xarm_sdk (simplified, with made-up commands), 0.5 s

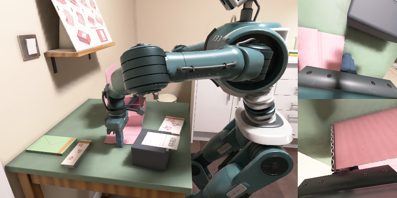R 525 -116 803, 62 12 -77, -17 99 2, 12. L 444 224 792, -2 2 -100, -7 100 2, 0. Base. Camera 186 785 1217, 23 -90 -37, -97 -24 -2
right.set_servo_cartesian([524.8, -115.9, 802.8, 178.8, 39.3, -171.0])
right.set_gripper_position(95)
left.set_servo_cartesian([443.9, 224.0, 792.2, 178.7, -0.9, -175.9])
left.set_gripper_position(0)
base.move(0.0, 0.0, 0.0)

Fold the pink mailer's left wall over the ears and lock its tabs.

right.set_servo_cartesian([525.3, -117.2, 793.9, 179.0, 40.1, -171.1])
left.set_servo_cartesian([442.3, 217.3, 796.3, 178.3, 17.5, -176.3])
left.set_gripper_position(4)
